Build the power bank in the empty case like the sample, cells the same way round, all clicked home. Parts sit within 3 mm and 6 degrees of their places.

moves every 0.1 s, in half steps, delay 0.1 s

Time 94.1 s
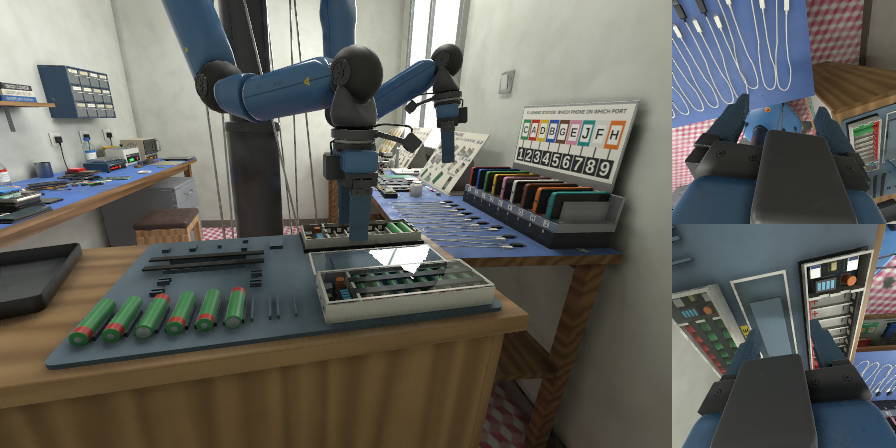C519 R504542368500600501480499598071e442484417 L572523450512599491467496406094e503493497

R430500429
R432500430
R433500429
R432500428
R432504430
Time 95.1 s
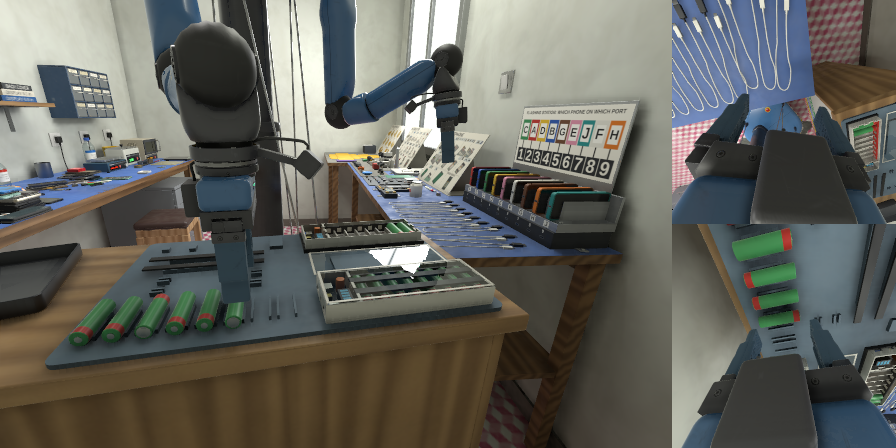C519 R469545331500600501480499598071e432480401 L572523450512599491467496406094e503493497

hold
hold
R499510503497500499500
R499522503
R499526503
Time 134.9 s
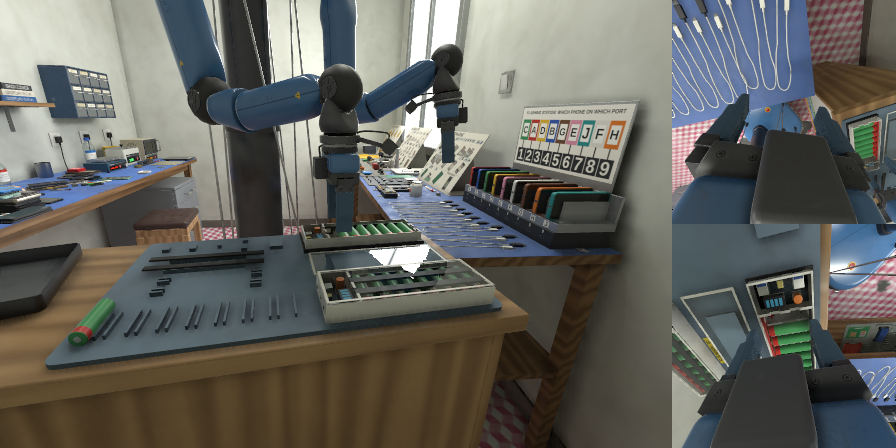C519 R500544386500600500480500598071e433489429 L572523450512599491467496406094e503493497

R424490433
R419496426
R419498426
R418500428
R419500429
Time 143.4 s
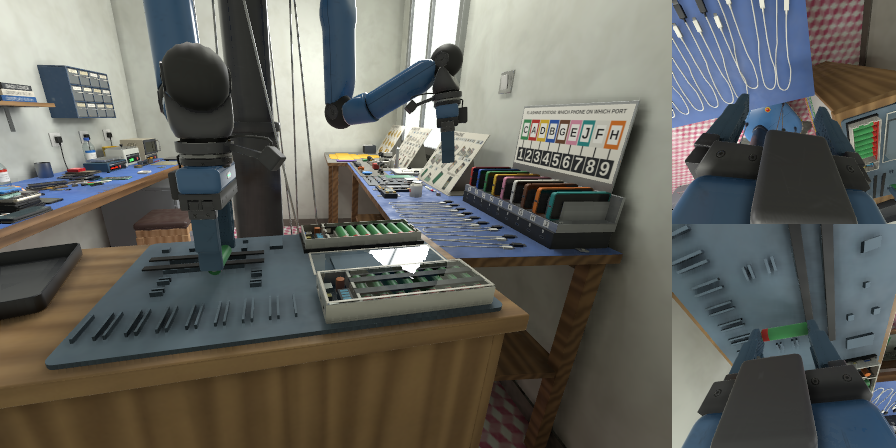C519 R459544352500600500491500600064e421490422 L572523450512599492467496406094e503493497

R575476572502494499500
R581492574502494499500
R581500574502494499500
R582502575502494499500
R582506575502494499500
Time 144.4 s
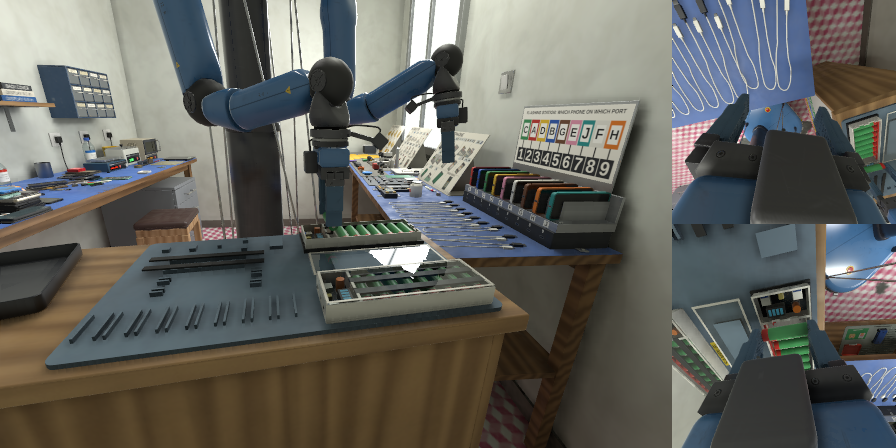C519 R497543388500600500480500598064e430490430 L572523450512599491467496406094e503493497

hold
hold
hold
hold
R502516499
R502528499499500503500
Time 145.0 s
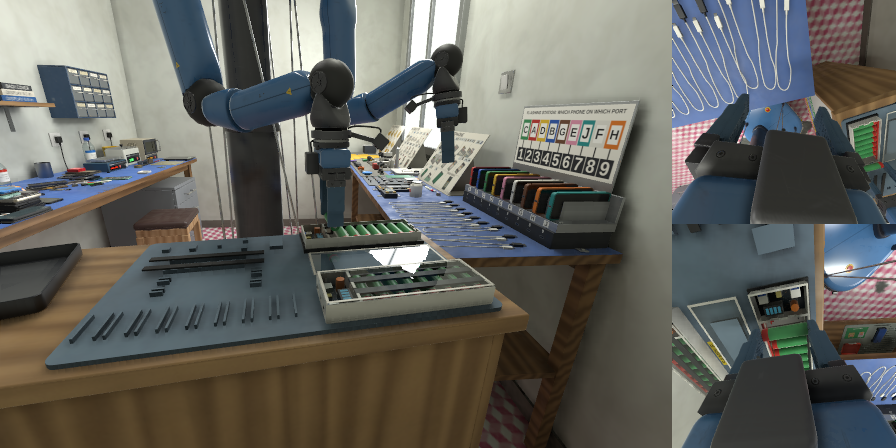C519 R498543388501600500480500598064e430490430 L572523450512599491467496406094e503493497

R498522501
R499510503
R499504503
R501502502500500500510
R500502500500500500507
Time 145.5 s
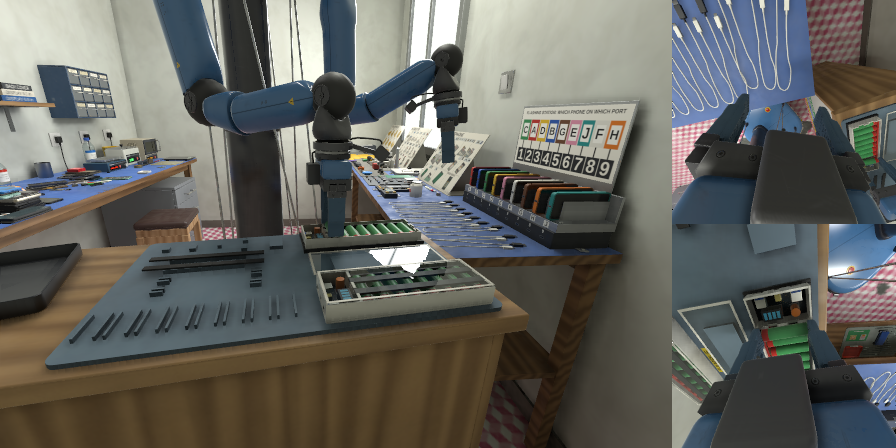C519 R498548388499600500480500598064e430490430 L572523450512599491467496406094e503493497

hold
hold
hold
hold
hold
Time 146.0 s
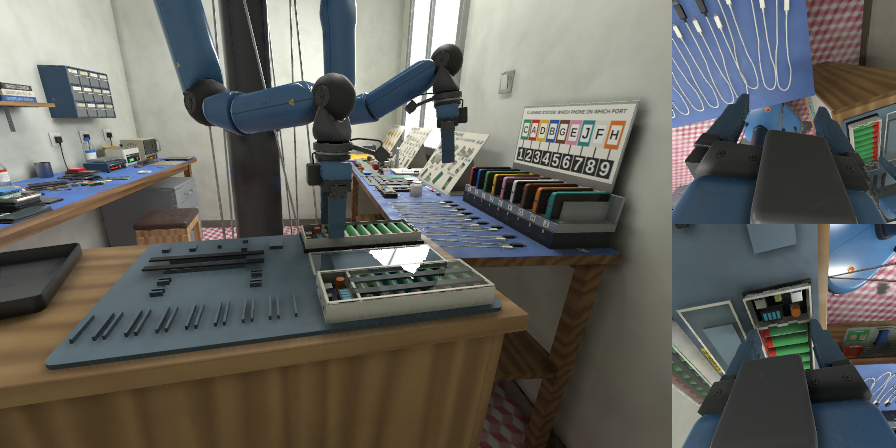C519 R498548388499600500480500598071e430490430 L572523450512599491467496406094e503493497

hold
hold
hold
R508498502501500494465
R514496503502500489500
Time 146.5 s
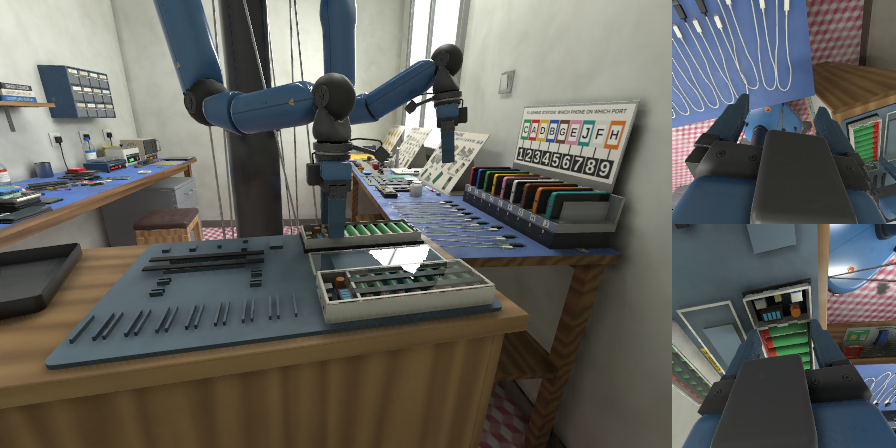C519 R498548388499600500480500598071e430490430 L572523450512599491467496406094e503493497

R508496502502500492500
hold
hold
hold
hold
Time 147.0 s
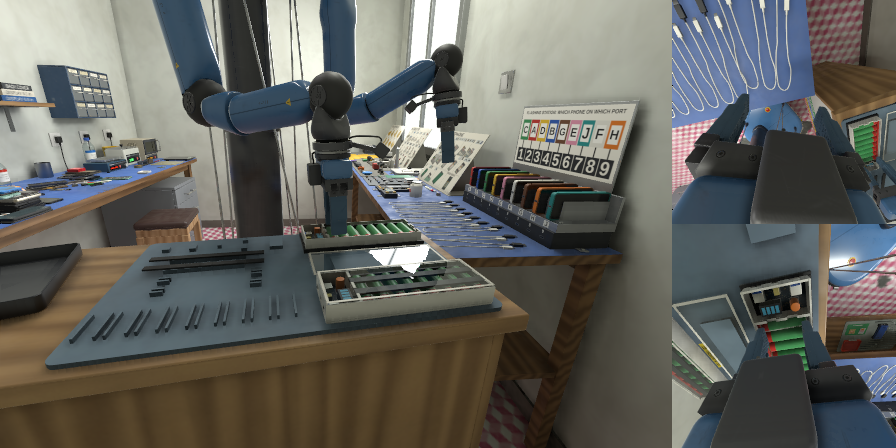C519 R500547388505600501480500598042e429490431 L572523450512599491467496406094e503493497

hold
R500512500
R500524500
R500518500
hold
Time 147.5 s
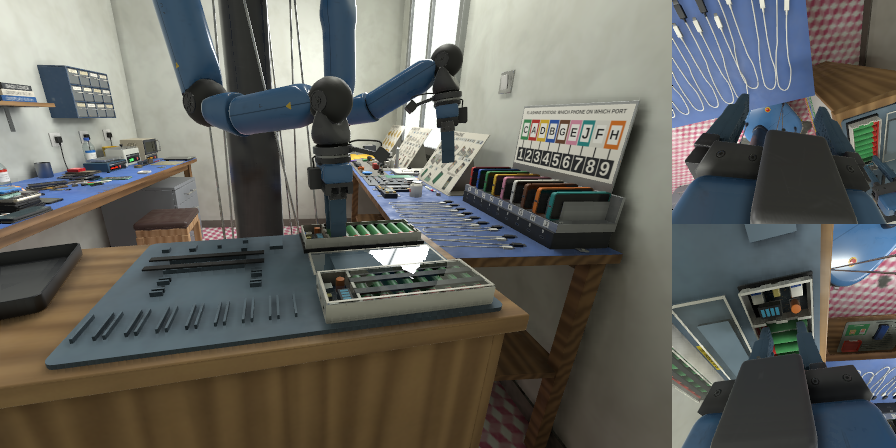C519 R500549388505600501480500598035e429490430 L572523450512599491467496406094e503493497

R498504501
R501494502
R514492503499500506500
R525494505498500508500
R518506505497498507500
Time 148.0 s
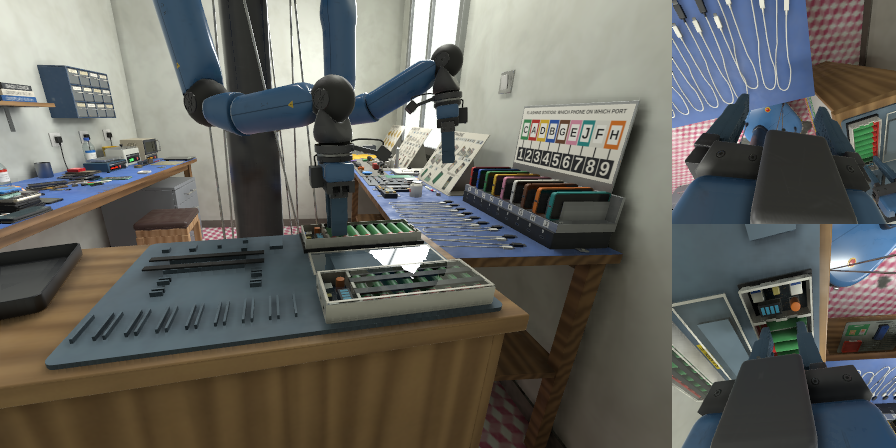C519 R501548388503600501480500598036e431490430 L572523449512599492467496406094e503493497

R505518504499500503500
R500516500
hold
R500504500
R503492501
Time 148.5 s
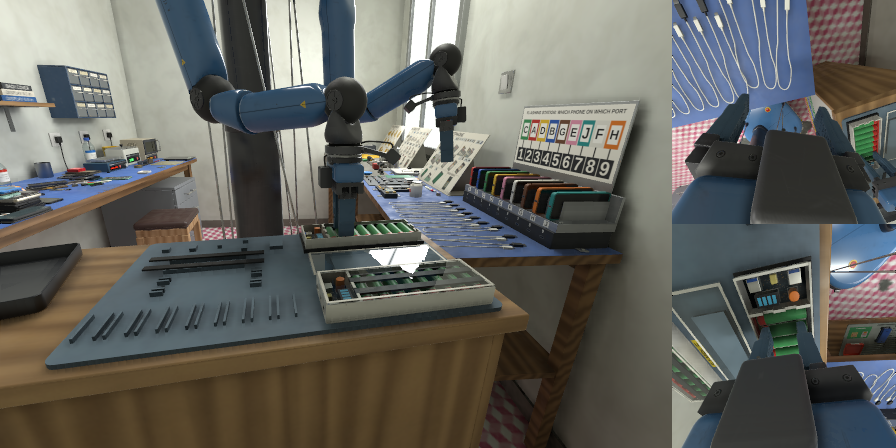C519 R503549389501600500480501598036e434489429 L572523450512599491467496406094e503493497

R522490504
R537494509
R524508508
R507516503
R498516501
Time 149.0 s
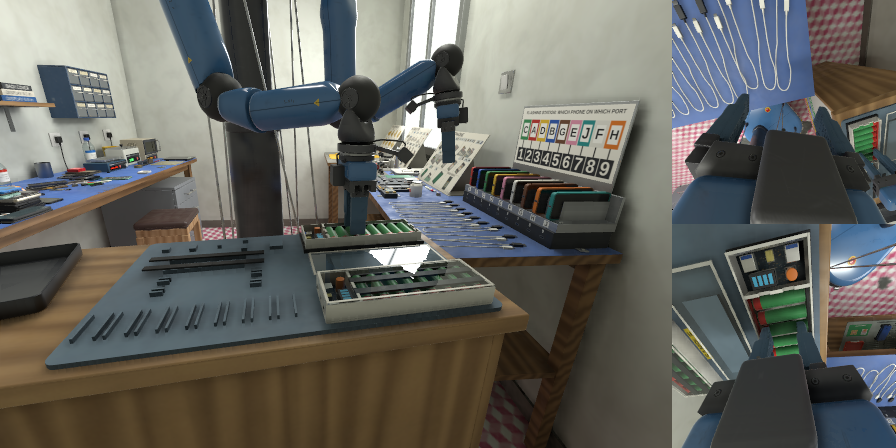C519 R509549390500600500480500598036e438488428 L573523450512599491467496406094e504493497

R498514501
R498504501
R501492502
R521490505
R536494507
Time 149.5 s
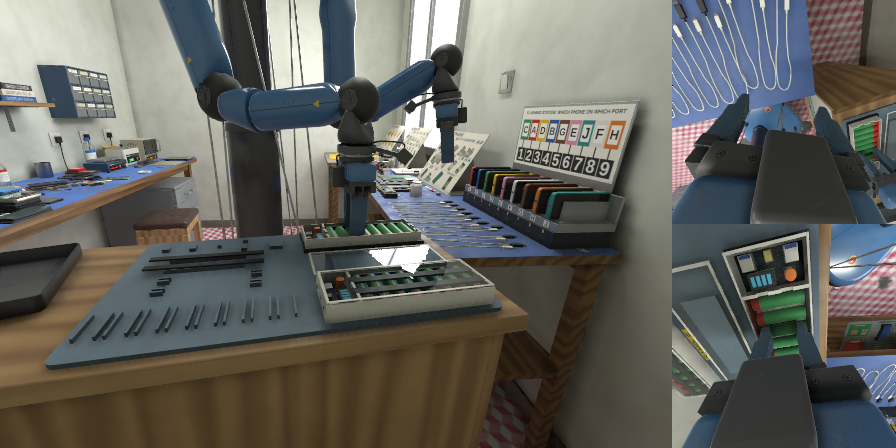C519 R509549390500600500480500598036e438488428 L572523450512599492467496406094e503493497

R526508507
R509518503
R500516500
hold
R497504499
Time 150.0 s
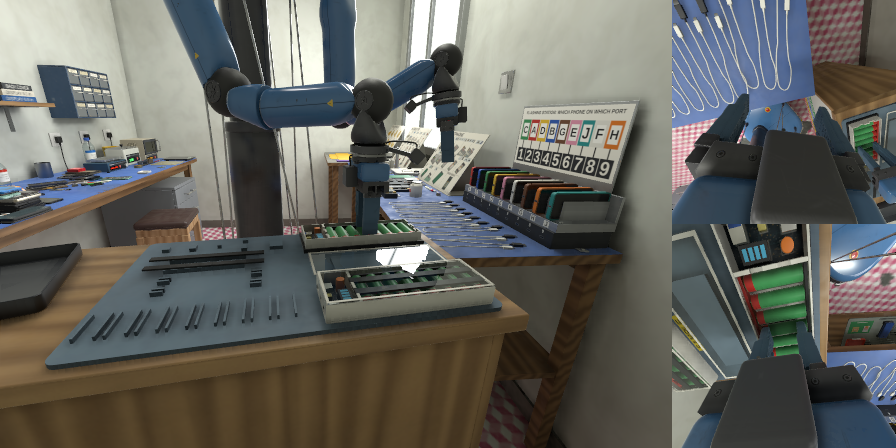C519 R514549391500600500480500598035e443485426 L572523450512599491467496406094e503493497

R500492500
R519490504
R536494507
R527508508
R508518504
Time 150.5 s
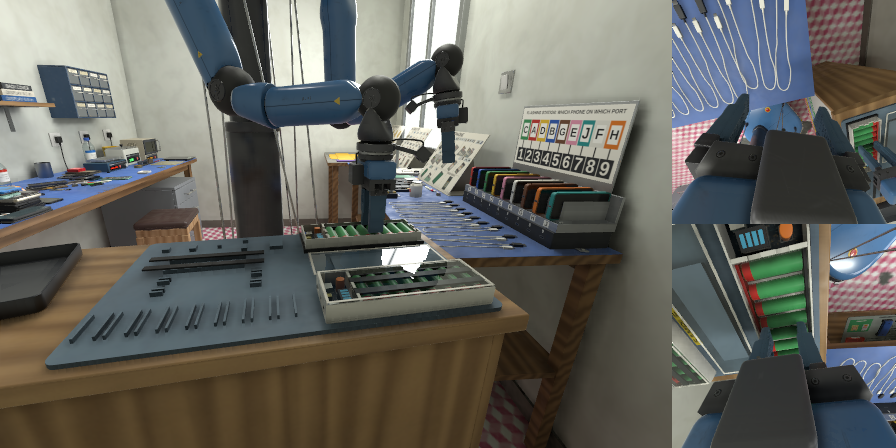C519 R518548392500600500480500598036e446484426 L572523450512599492467496406094e503493497

R500516500
hold
R497504499
R502492499
R519490504
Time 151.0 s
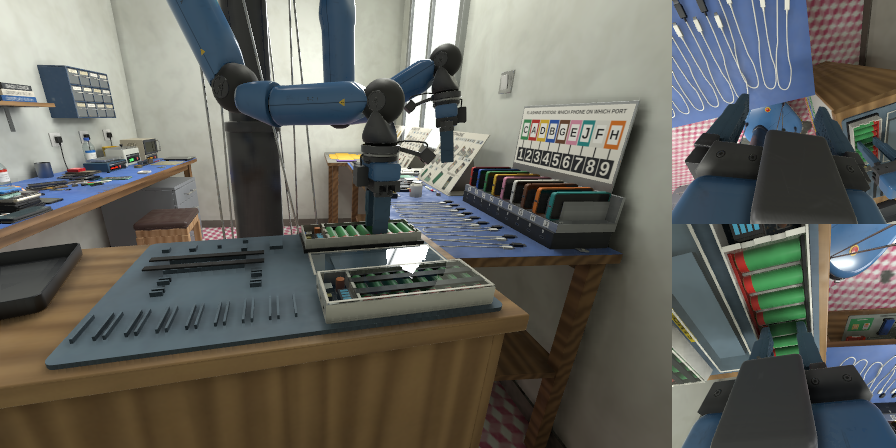C519 R520549393500600500480500598036e447484426 L572523450512599491467496406094e503493497

R537494509
R526508507
R508516502
R500516500
hold
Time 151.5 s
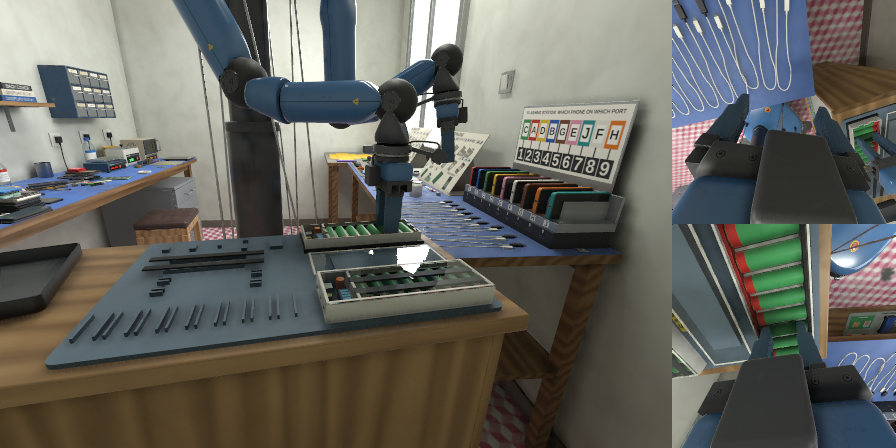C519 R525549393500600500480500598036e452481425 L572523450512599491467496406094e503493497

R498504501
R501492502
R522490504
R536494507
R526508507
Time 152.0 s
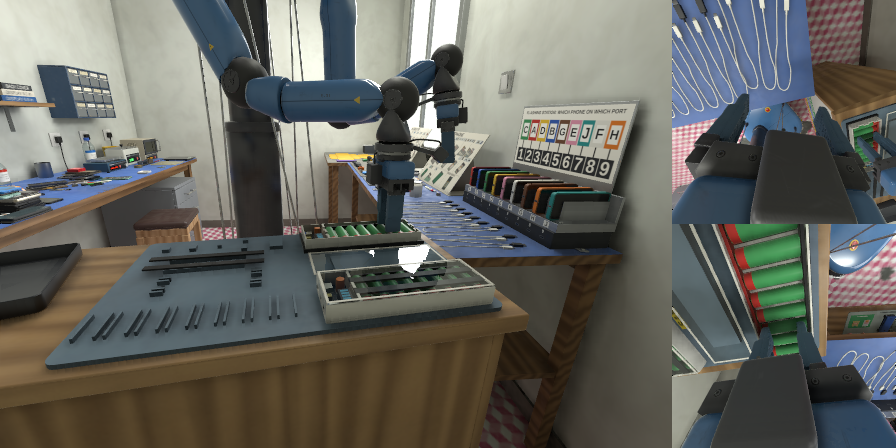C519 R527548394500600500480500598036e454480425 L572523450512599492467496406094e503493497

R508518504
R500514500
hold
R497504499
R500492500499500503500
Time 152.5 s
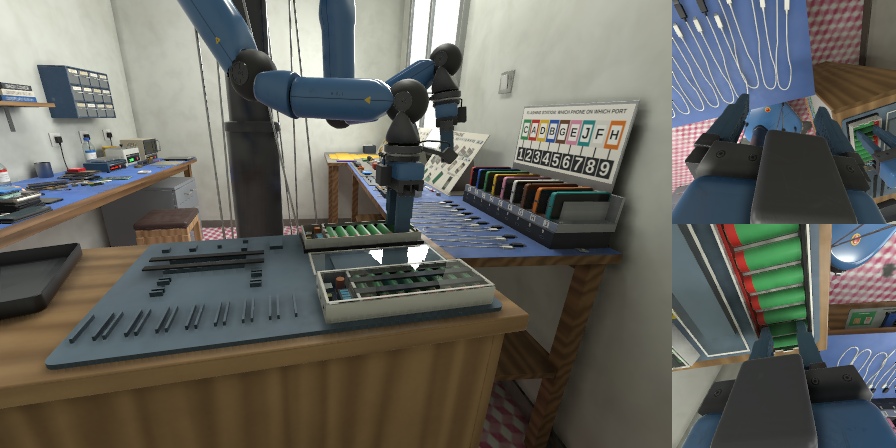C519 R530549395500600500480500598036e458477424 L572523450512599491467496406094e503493497

R514490503499500506500
R525494505498500508500
R517508503498500508500
R504516502
R498516501
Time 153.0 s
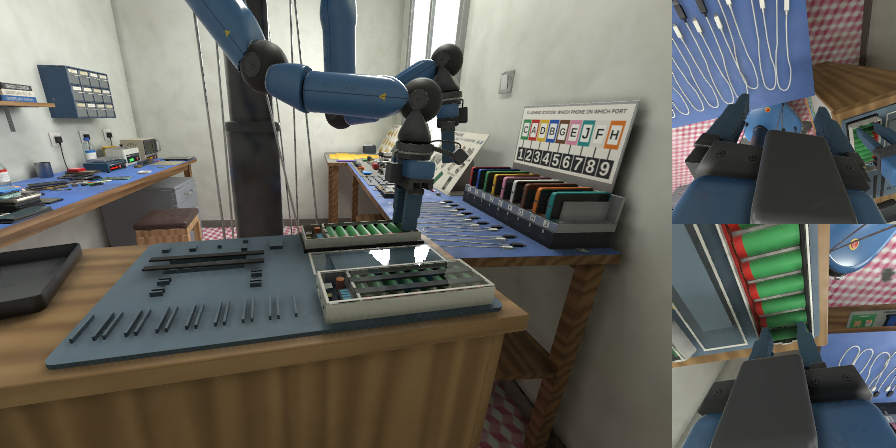C519 R534549395494600499480500598036e464473423 L572523450512599491467496406094e503493497

R498516501
hold
R498518501
hold
hold
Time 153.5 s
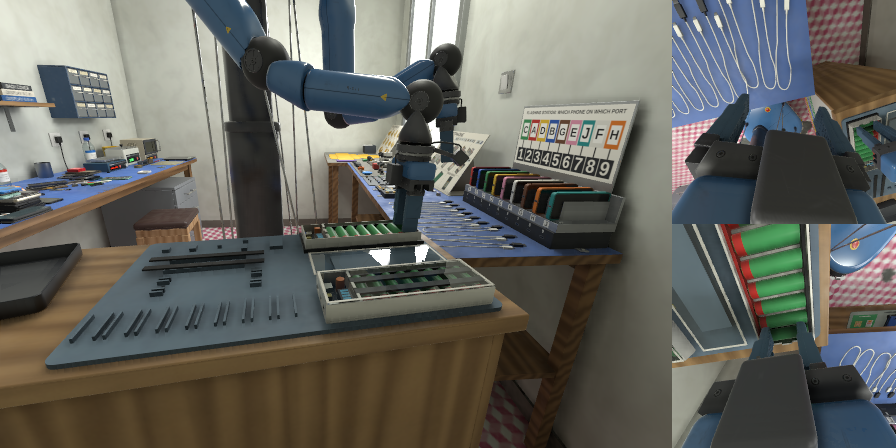C519 R534549395495600499480500598036e465472423 L572523450512599491467496406094e503493497

hold
hold
hold
hold
hold
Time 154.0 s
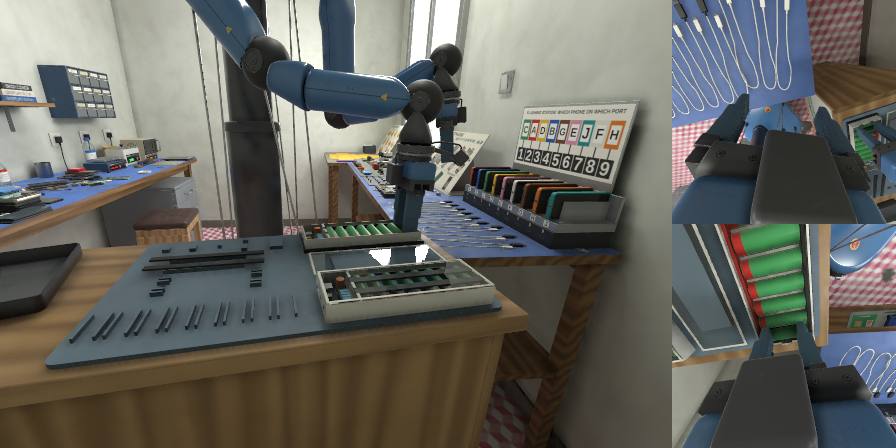C519 R534549395495600499480500598036e465472423 L572523450512599491467496406094e503493497

R496496501
R492476498501500502484
R479464487
R455466480499500498500
R426476473501500497500
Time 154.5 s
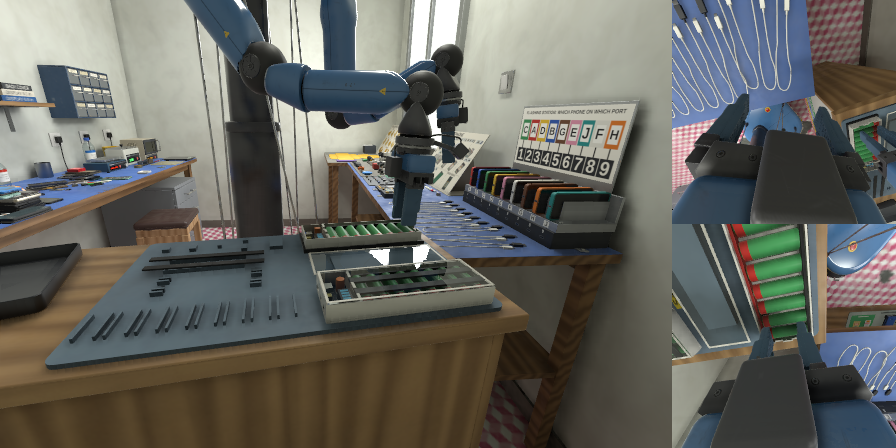C519 R532545394494600499480500598036e461475423 L573523450512599491467496406094e504494497

R411486464
R406496460
R407500459500502500500
R408502460
R408500460500500500500
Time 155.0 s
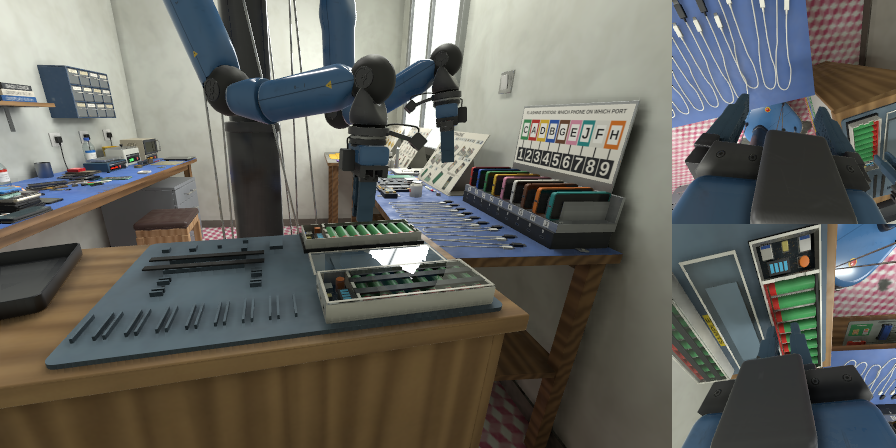C519 R509541385497600499481500598020e442486425 L572523450512599491467496406094e503493497

R408500460
R407500461500502500500
R407500461499502498500
R408502460
R410502459500500500500
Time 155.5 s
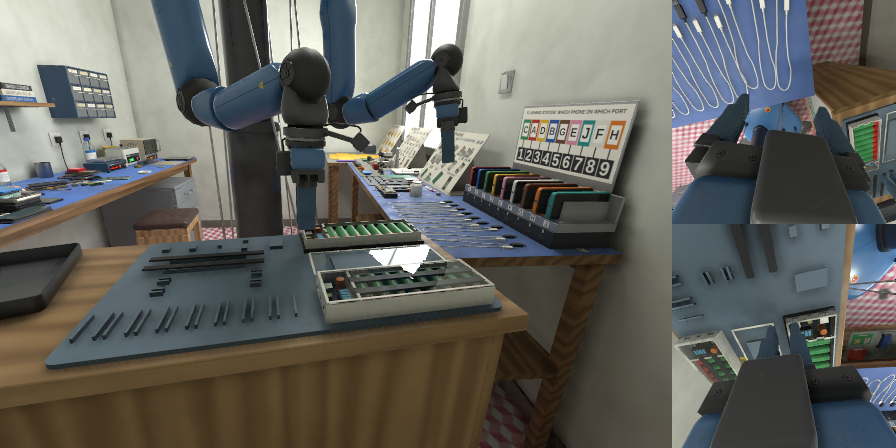C519 R484541374498600500482500598020e426491428 L572523450512599491467496406094e503493497

R410502459
R411506461500500500500
R413512464500502500500
R427516470500502500500
R447516478
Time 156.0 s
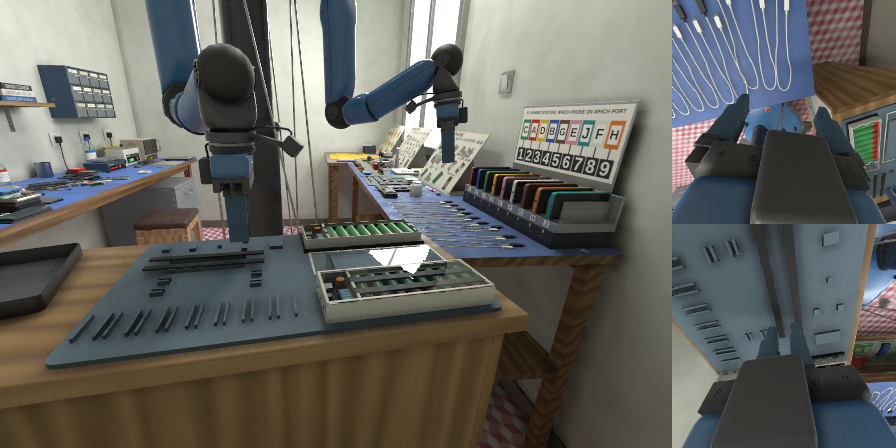C519 R459543363499600500482500598020e418492430 L572523450512599491467496406094e503493497

R473508489500500500500
R492502496
hold
hold
hold
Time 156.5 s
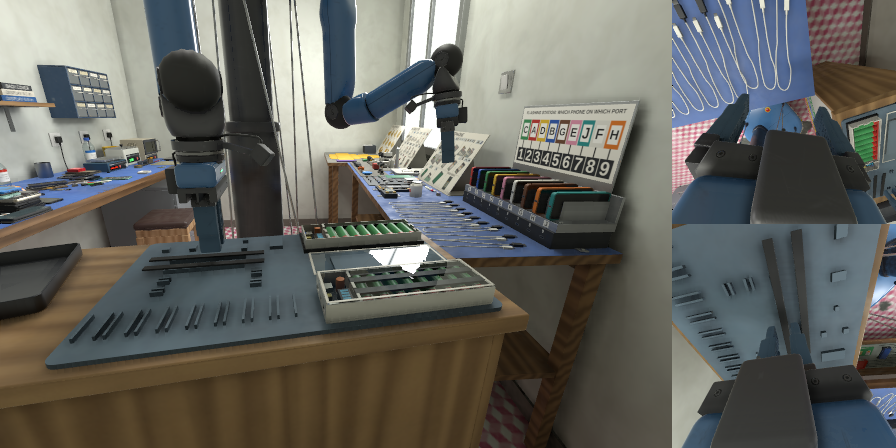C519 R452545360500600500482500598020e416492431 L572523450512599491467496406094e503493497

hold
R500510500
R501522502499500498500
R501530502
R500532500
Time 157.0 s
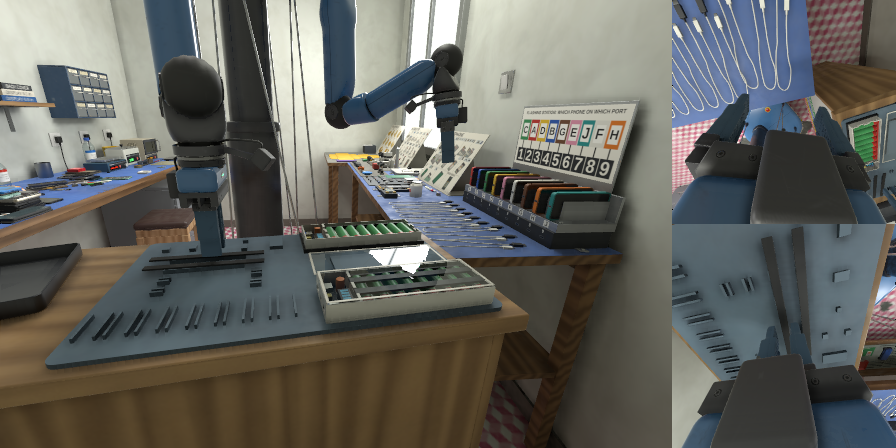C519 R452547360500600500482500598020e416492431 L572523450512599491467496406094e503493497

R500522500
R498508501500500500480
R500502500
R500502500
hold
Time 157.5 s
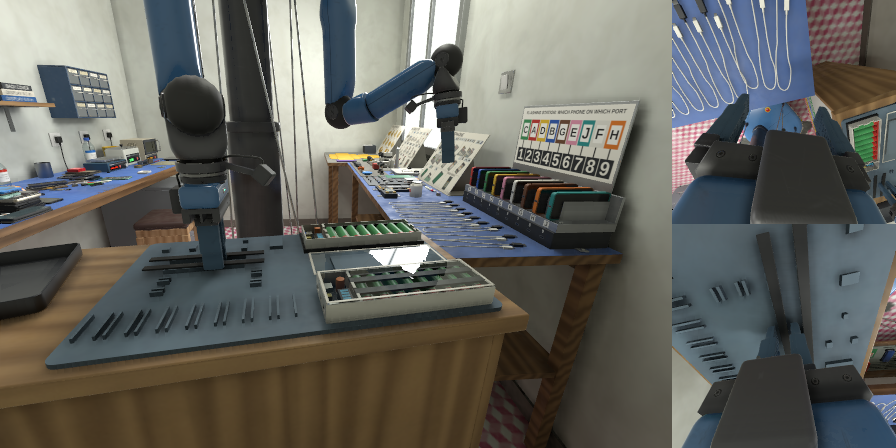C519 R452552360500600500482500598020e416492431 L572523450512599491467496406094e503493497

hold
hold
hold
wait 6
R498492501
R502482503
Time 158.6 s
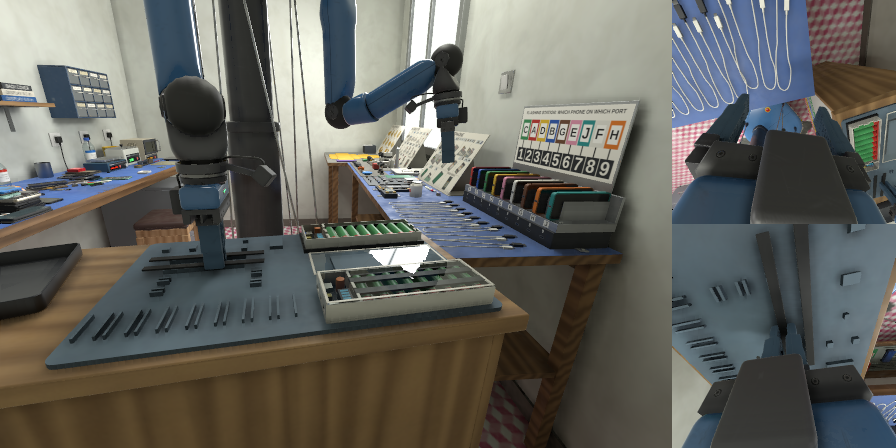C519 R452553360500600500482500598011e416492431 L572523450512599491467496406094e503493497

R520470508
R540460517
R560456525
R576462531
R587476536500498500500
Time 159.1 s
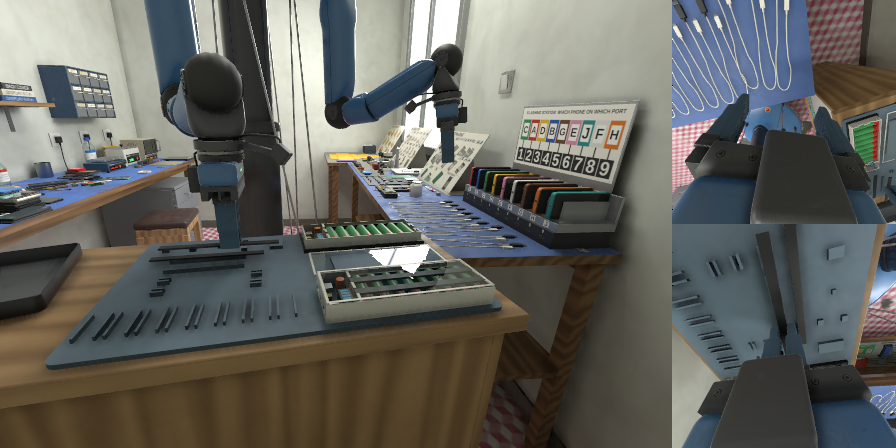C519 R460544363500600500482500598011e417492431 L572523450512599491467496406094e503493497

R589490539
R589498539
R589500539
R591500538
R591500538
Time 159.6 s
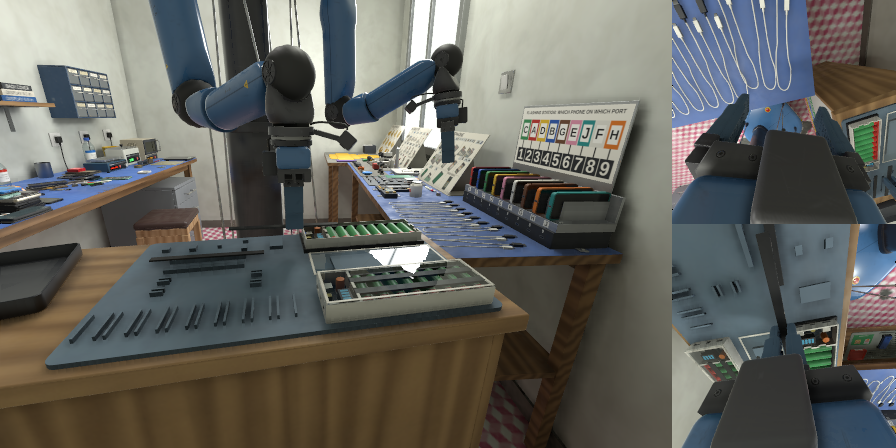C519 R484541374499600499482501598011e426491428 L572523450512599492467496406094e503493497

R591500538502498499500
R589500539
R589506539
R585512537499498498500
R571514530
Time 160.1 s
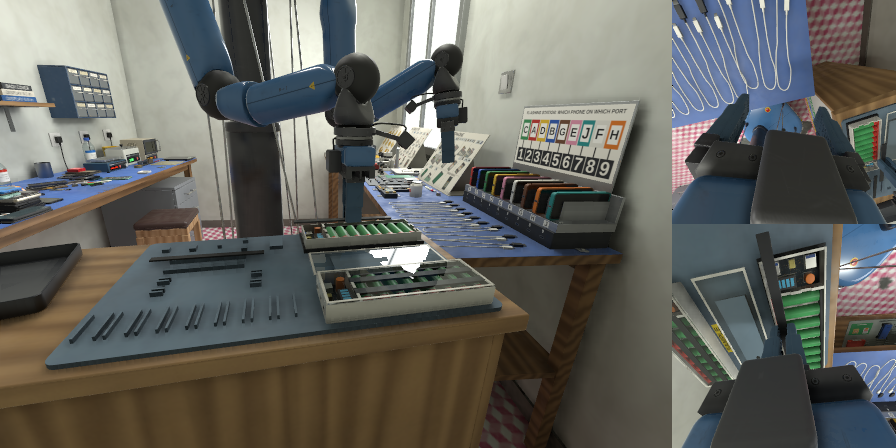C519 R509542384499600500481500598011e441486425 L572523450512599492467496406094e503493497

R551512521
R527508511
hold
hold
hold
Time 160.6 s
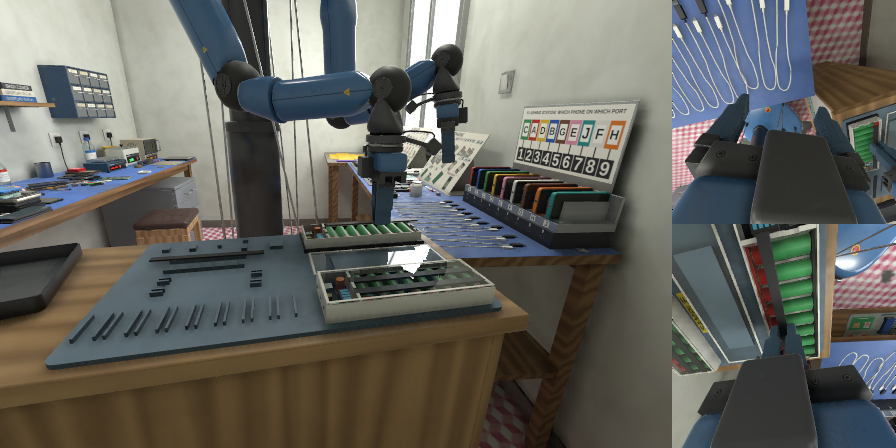C519 R521545390500600499480501598011e449483424 L572523450512599491467496406094e503493497

hold
hold
hold
R502500499
hold
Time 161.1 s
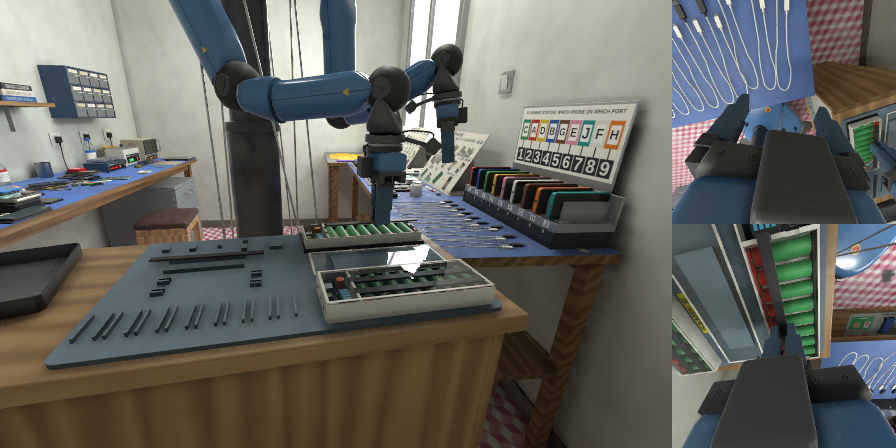C519 R521545389500600499480501598011e449483424 L572523450512599491467496406094e503493497

hold
hold
R498514501
R497526502503500501500
R497518499
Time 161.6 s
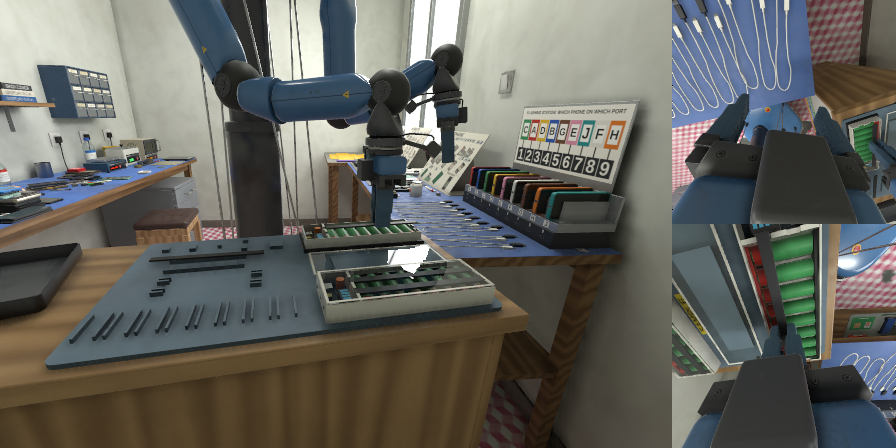C519 R521547389500600500480500598011e449482424 L572523450512599491467496406094e503493497

R501506494
R501502497
R498502501499500498510
R498502501499500498505
hold
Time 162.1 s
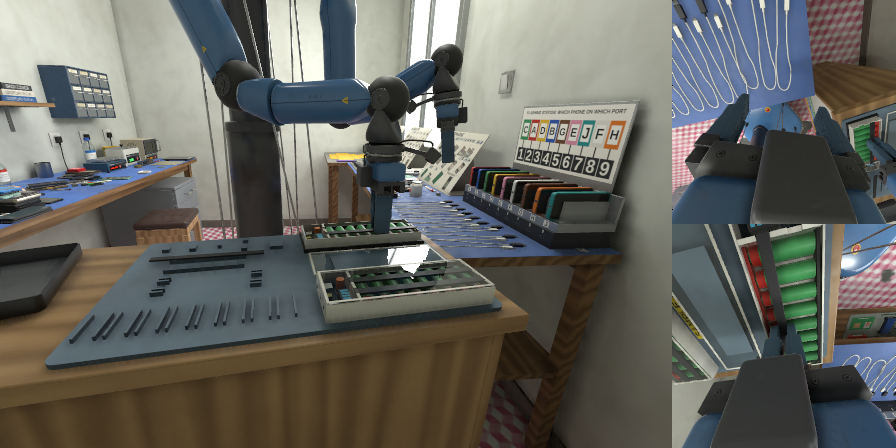C519 R521549389501600500480500598011e449482424 L572523450512599491467496406094e503493497

hold
hold
hold
hold
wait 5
R500490500
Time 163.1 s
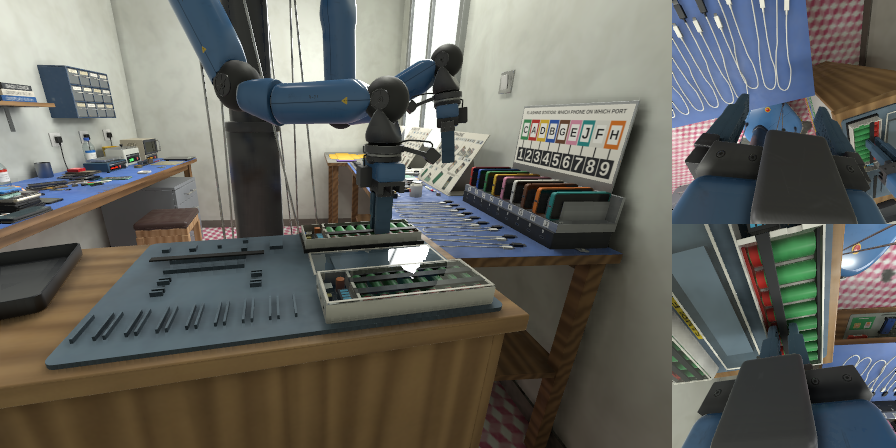C519 R521549389501600500480500598016e449482424 L572523450512599491467496406094e503493497

R494478499500500500504
R473470492
R446470484
R419478477
R402490472
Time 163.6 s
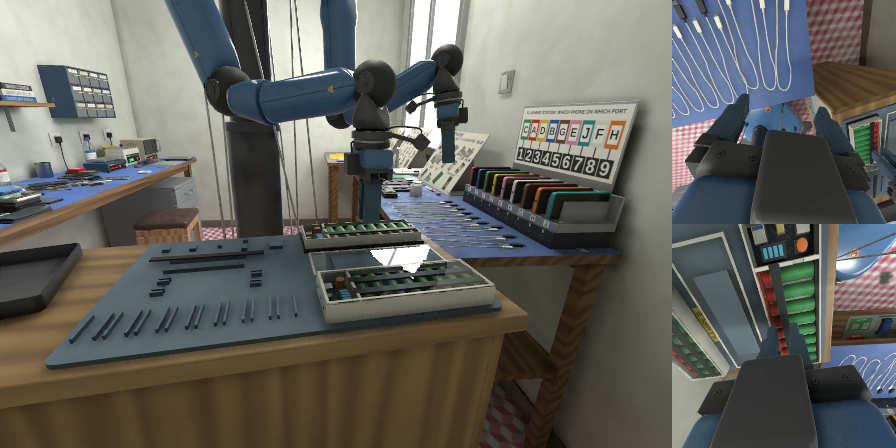C519 R513542387501600500480500598020e444485425 L573523450512599491467496406094e503493497

R394498468499502503500
R394500468
R394500468
R394502468
R394502468
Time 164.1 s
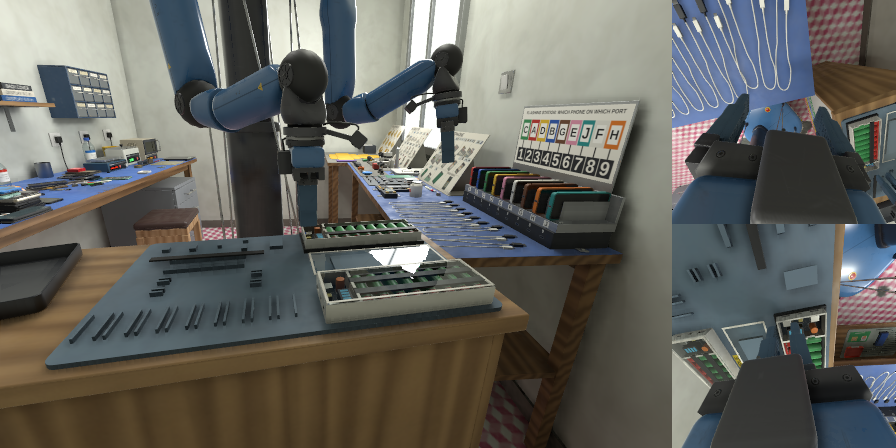C519 R484541378500600500481500598020e426491430 L572523450512599491467496406094e503493497

R395502469500502500500
R395506469
R398512470
R416516475
R439516481
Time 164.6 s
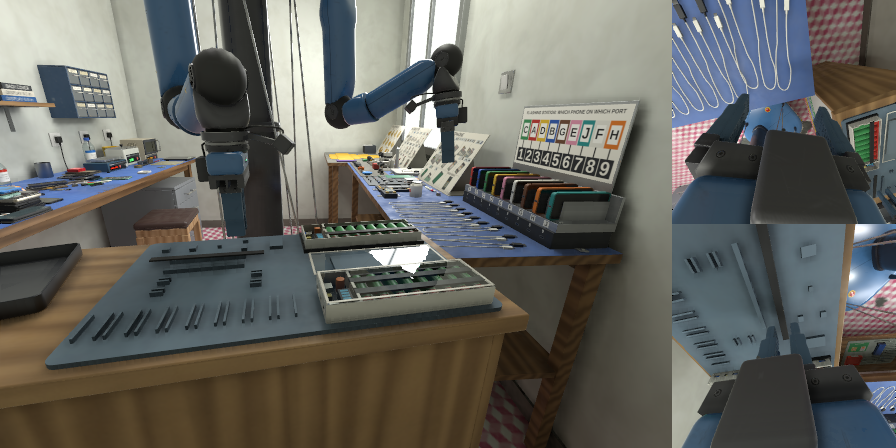C519 R456543370501600501482500598020e414493436 L572523450512599491467496406094e503493497

R468510488
hold
hold
hold
R499510503
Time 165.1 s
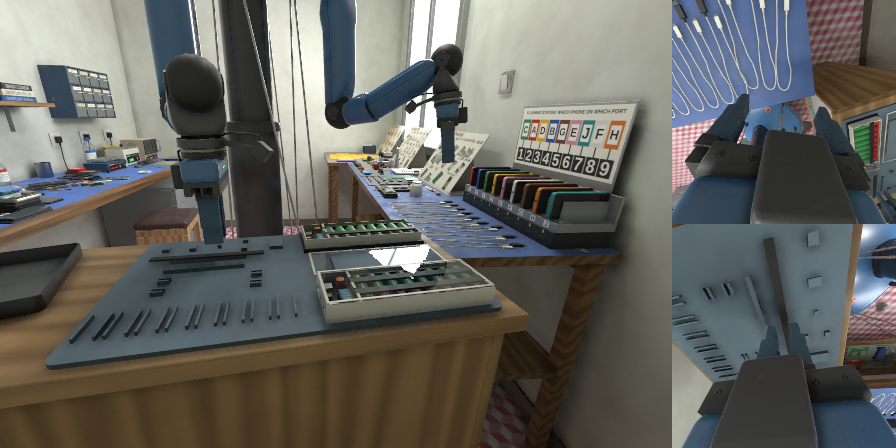C519 R450545367500600500482500598020e413493438 L572523450512599491467496406094e503493497

R498522504499502503500
R499530503
R501532502500500500500
R500522500
R500510500499500498480
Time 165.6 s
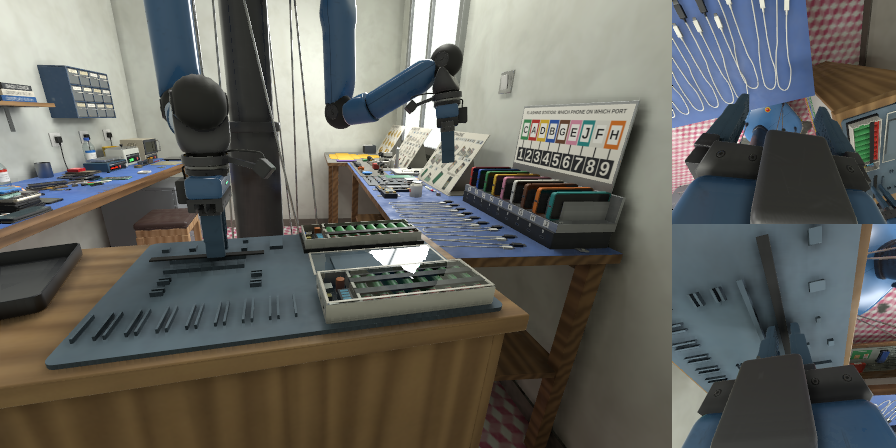C519 R450552368499600500482499598020e412493438 L572523450512599491467496406094e503493497

hold
R500502500500500500500
hold
hold
hold
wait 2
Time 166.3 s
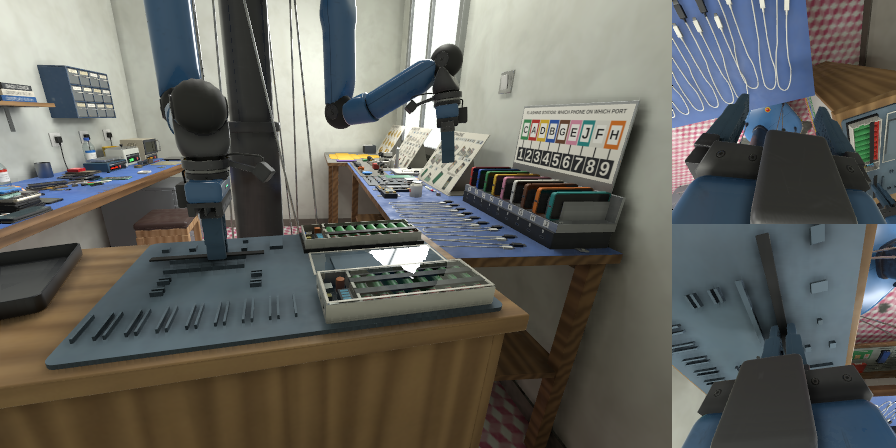C519 R450553368500600500482500598011e412493438 L572523450512599491467496406094e503493497

hold
R500492500
R504484502
R520470508
R539460515
R560456525
R576462531
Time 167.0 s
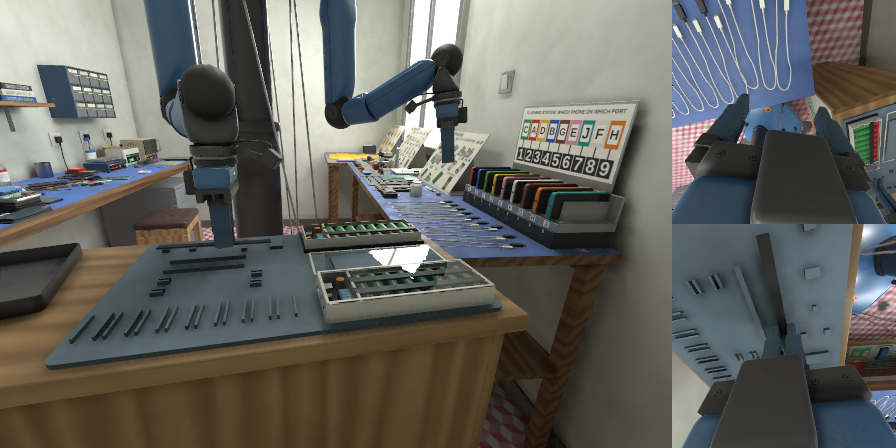C519 R454547370500600500482500598011e413493438 L572523450512599492467496406094e503493497

R586476534500498500500
R589490536
R589500539
R589500536502500499500
R591500535
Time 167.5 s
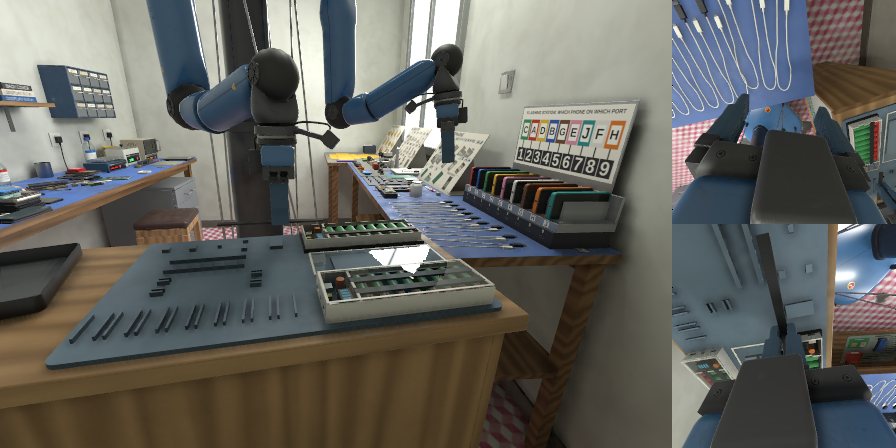C519 R478541379499600499482501598011e420492434 L572523450512599492467496406094e503493497

R592500537
R591500538
R591500538501498497500
R589506536
R586510534
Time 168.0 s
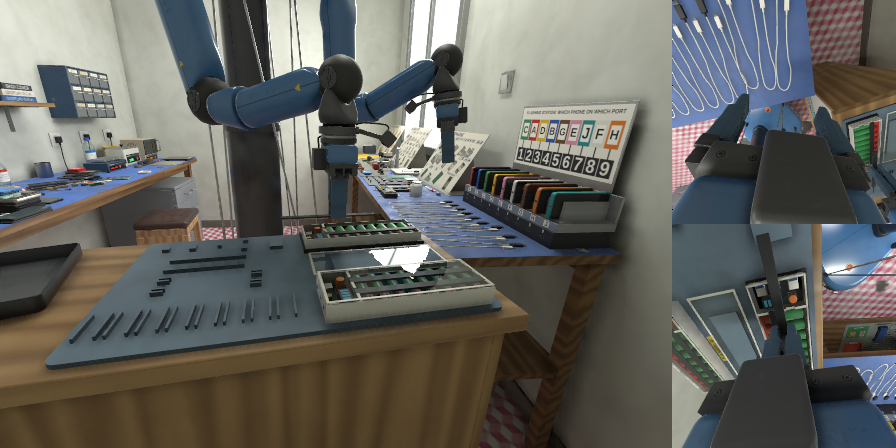C519 R503541389499600500481500598011e434489429 L572523450512599492467496406094e503493497

R571514530
R553514522
R527508511
R507502503500500500500
hold
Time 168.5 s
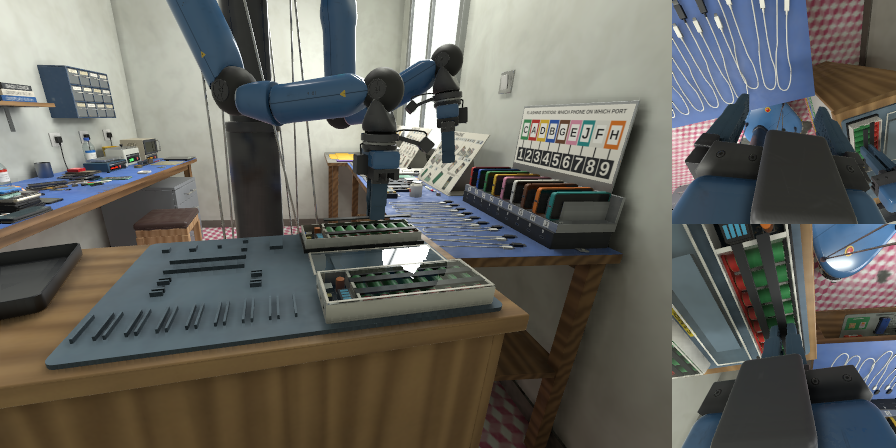C519 R520544396500600500481500598011e446485428 L573523450512599491467496406094e503493497

hold
hold
hold
R500514500
R501526497502498499500
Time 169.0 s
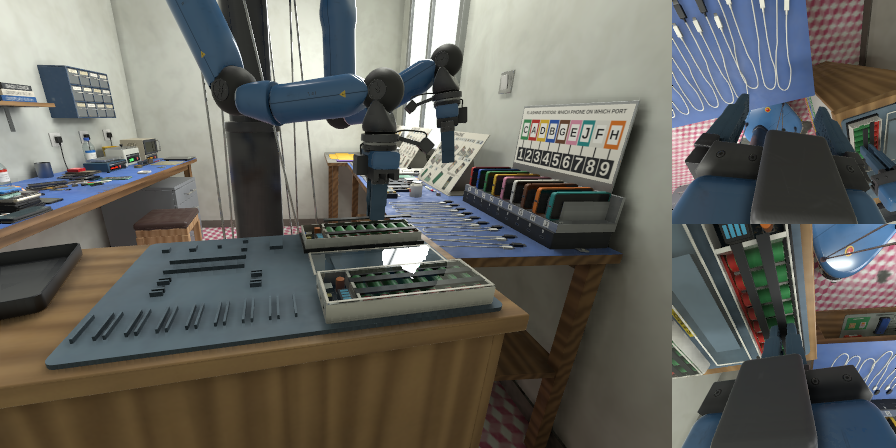C519 R520545396500600500481500598011e446485428 L572523450512599491467496406094e503493497

R499518496
R501506494499500498500
R501502497
R500502500500500500510
R500502500500500500505
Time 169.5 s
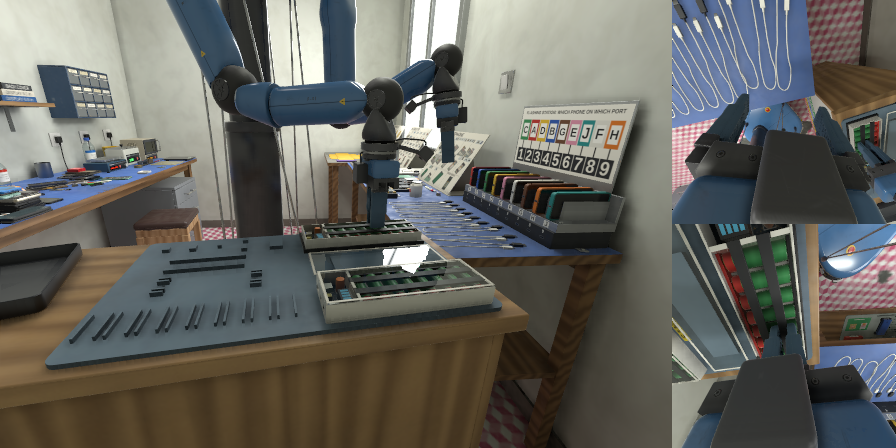C519 R520548396500600500480500598011e446484427 L572523450512599491467496406094e503493497

hold
hold
hold
hold
hold
hold
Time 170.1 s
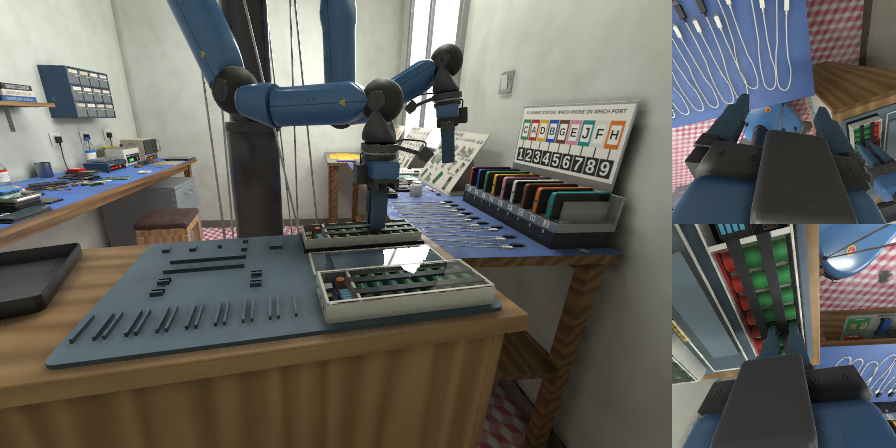C519 R520549396500600500480500598016e446484427 L572523450512599491467496406094e503493497

hold
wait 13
R486494497
R473488496
R479490497
hold
